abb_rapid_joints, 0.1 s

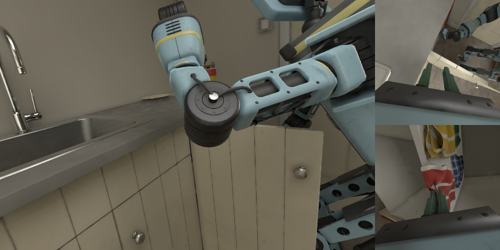R joints 53 15 -63 79 -41 -55 -2, 565 -89 534, 89 -3 -46, 46 -2 89, 6. L joints 103 51 -30 110 105 -109 -20, 470 254 1014, 9 -46 -88, -98 -18 0, 28. Torso joints 300. Base. Camera 133 819 1064, 54 -80 -26, -84 -53 -12
T_ROB_R: MoveAbsJ [53.1,15.4,-63.0,79.4,-41.5,-54.5,-1.8], vmax, fine, tool0;
T_ROB_R: g_MoveTo 5.7;
T_ROB_L: MoveAbsJ [103.1,51.4,-30.1,110.1,104.7,-109.2,-20.2], vmax, fine, tool0;
T_ROB_L: g_MoveTo 28.3;
Set_torso [299.9];
Set_base [0.0,0.0,0.0];

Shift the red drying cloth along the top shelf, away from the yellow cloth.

T_ROB_R: MoveAbsJ [52.9,16.0,-62.8,81.2,-39.9,-55.3,-3.2], vmax, fine, tool0;
T_ROB_R: g_MoveTo 4.1;
T_ROB_L: MoveAbsJ [103.2,51.4,-30.1,110.0,104.7,-109.2,-20.2], vmax, fine, tool0;
Set_base [0.1,0.0,0.0];
